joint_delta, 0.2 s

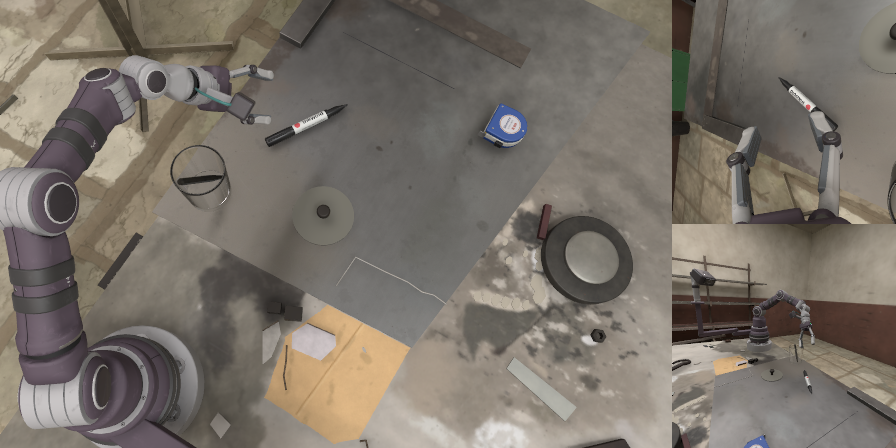R joints -34 51 -19 70 25 33 -101, 421 49 157, 58 -36 -73, -80 -39 -45, 48. Camera 127 -210 801, 28 11 -95, 50 -87 4

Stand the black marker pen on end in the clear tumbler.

R501581433480401455284500
